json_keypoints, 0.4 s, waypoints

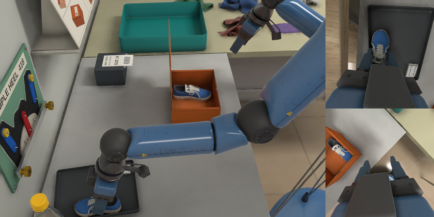R 528 -96 146, 42 4 -91, 9 -100 0, 60. L 485 632 33, 23 20 -95, 66 -76 0, 44. Base. Camera -22 924 826, 51 -56 -65, -75 -66 -3
{"right": {"points": [478.2, -100.8, 255.1, 524.7, -56.1, 146.2, 532.1, -136.2, 146.2]}, "left": {"points": [457.6, 607.4, 147.1, 506.2, 607.9, 32.8, 464.4, 656.0, 33.0]}, "base": [0.0, 0.0, 0.000]}

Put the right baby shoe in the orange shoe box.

{"right": {"points": [478.1, -100.8, 255.1, 524.7, -56.2, 146.2, 532.0, -136.3, 146.2]}, "left": {"points": [457.5, 607.4, 146.8, 503.5, 611.0, 32.6, 466.9, 653.0, 32.8]}, "base": [0.0, 0.1, 0.000]}
